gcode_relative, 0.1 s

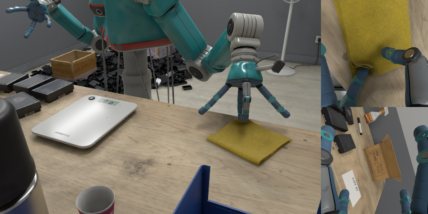R 374 -70 1072, 32 94 -10, 88 -26 38, 126, tips 0 -73 123, 72 0 123, 0 72 123, -72 0 123. L -92 641 928, 25 51 -82, 36 74 57, 31, tips 0 22 123, 95 0 110, 0 -22 124, -95 0 110. Camera 270 1145 1263, -28 -85 -46, -95 32 -3

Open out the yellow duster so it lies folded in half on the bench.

T2 G91 G1 X-0.8 Y-1.3 Z-1.1 A-1.1 B0.3 C0.0 S22.0
T2 M100 (thumb) 0.0 -5.0 0.0
T2 M100 (middle) 0.0 4.0 0.0
